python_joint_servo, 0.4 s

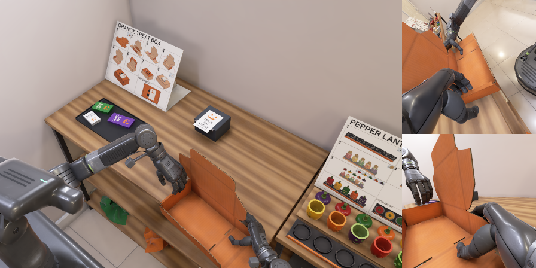R joints 24 19 -18 56 114 -58 -55, 511 -112 826, -5 84 -54, 82 34 46, 54, tips 19 13 122, 21 82 125, 4 82 125, -13 83 121, -27 84 109. L joints 42 29 -36 84 74 -86 -57, 472 149 892, 0 5 -100, -3 100 5, 39, tips 15 -20 124, 21 -74 125, 4 -74 125, -12 -74 122, -27 -76 109. Torso joints 359. Base. Camera -27 -389 1958, 53 42 -74, 61 -79 -1
right.servo_j([0.422, 0.338, -0.317, 0.974, 1.983, -1.013, -0.966])
right.gripper.move(0.054)
right.move_thumb(0.019, 0.013, 0.122)
right.move_index(0.021, 0.082, 0.125)
right.move_middle(0.004, 0.082, 0.125)
right.move_ring(-0.013, 0.083, 0.121)
right.move_little(-0.027, 0.084, 0.109)
left.servo_j([0.725, 0.506, -0.629, 1.466, 1.283, -1.502, -1.000])
left.gripper.move(0.039)
left.move_thumb(0.015, -0.020, 0.124)
left.move_index(0.021, -0.074, 0.125)
left.move_middle(0.004, -0.074, 0.125)
left.move_ring(-0.012, -0.074, 0.122)
left.move_little(-0.027, -0.076, 0.109)
torso.move(0.359)
base.move(0.000, 0.000, 0.000)

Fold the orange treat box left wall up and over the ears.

right.servo_j([0.425, 0.320, -0.307, 0.929, 1.988, -1.029, -1.031])
right.gripper.move(0.060)
right.move_thumb(-0.006, 0.005, 0.118)
right.move_index(0.022, 0.079, 0.126)
right.move_little(-0.028, 0.084, 0.109)
left.servo_j([0.704, 0.496, -0.637, 1.406, 1.274, -1.466, -1.059])
left.move_thumb(0.015, -0.019, 0.124)
left.move_index(0.021, -0.073, 0.125)
left.move_middle(0.004, -0.073, 0.125)
left.move_little(-0.028, -0.076, 0.109)
